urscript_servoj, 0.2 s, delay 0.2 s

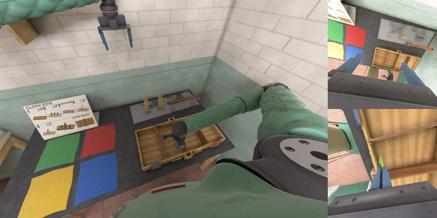R joints 62 60 -106 141 48 -78 -1, 393 -214 160, 0 0 -100, 100 -1 0, 4. L joints 107 23 -90 90 -75 96 -112, 796 -27 659, 0 0 -100, 0 -100 0, 110. Torso joints 927. Base. Head -20 48. Camera 140 -31 864, 62 -23 -75, -34 -94 0
servoj([1.0802, 1.0399, -1.8470, 2.4534, 0.8423, -1.3577, -0.0229]) # right
rq_move(246) # right
servoj([1.8695, 0.4021, -1.5727, 1.5673, -1.3019, 1.6825, -1.9611]) # left
rq_move(0) # left
set_torso([0.927])
set_base([0.000, 0.000, 0.0000])
set_head([-0.3503, 0.8371])

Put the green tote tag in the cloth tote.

servoj([1.0127, 1.0406, -1.8941, 2.4851, 0.7304, -1.3585, 0.0342]) # right
rq_move(255) # right
servoj([1.8682, 0.4020, -1.5734, 1.5643, -1.3026, 1.6823, -1.9639]) # left
set_base([0.000, 0.000, 0.0001])
